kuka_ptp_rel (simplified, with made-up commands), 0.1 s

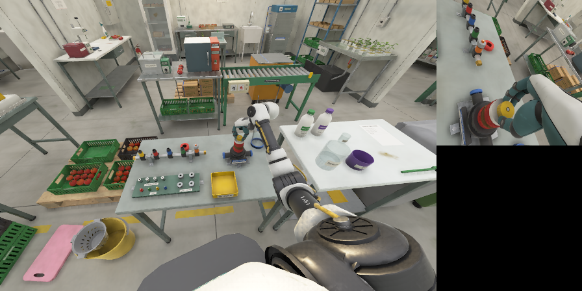R joints 32 28 86 46 -86 -28, 558 -361 148, 0 -1 -100, 86 50 0, 23, tips 17 28 124, 24 67 125, 6 65 125, -10 42 57, -21 41 52. Torso joints 462. Base. Head -22 46. Camera 65 -36 685, 64 -26 -72, -38 -93 0

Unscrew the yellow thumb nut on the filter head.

PTP_REL {A1 4.35, A2 -0.69, A3 -6.64, A4 2.12, A5 -4.58, A6 -11.23}
GRIP(8.6)
SET_thumb({thumb_x -1.1, thumb_y -0.2, thumb_z -0.4})
SET_little({little_x -0.5, little_y 1.3, little_z -1.2})
